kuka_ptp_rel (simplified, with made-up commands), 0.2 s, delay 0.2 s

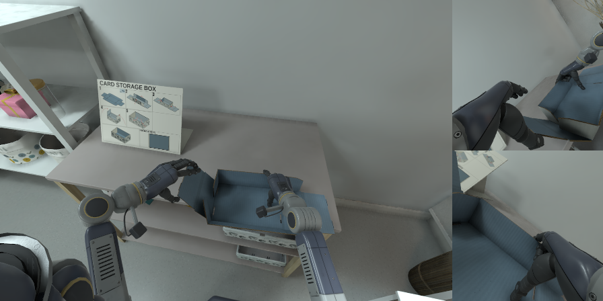R joints 21 3 -34 94 10 -34 -5, 539 -71 839, 40 19 -90, 87 22 44, 78, tips 15 -16 121, 15 111 121, 6 44 74, -10 40 66, -22 39 59. L joints 19 -6 15 120 68 -79 -58, 420 194 967, 47 -38 -80, -67 44 -60, 96, tips 16 8 123, 21 -104 125, 4 -106 125, -13 -107 122, -28 -104 102. Torso joints 601. Base. Camera 109 15 1464, 69 12 -72, 17 -99 0

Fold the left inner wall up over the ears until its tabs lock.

R: GRIP(63.3)
L: PTP_REL {A1 2.46, A2 -3.16, A3 2.21, A4 -1.84, A5 -2.79, A6 3.58, A7 2.31}
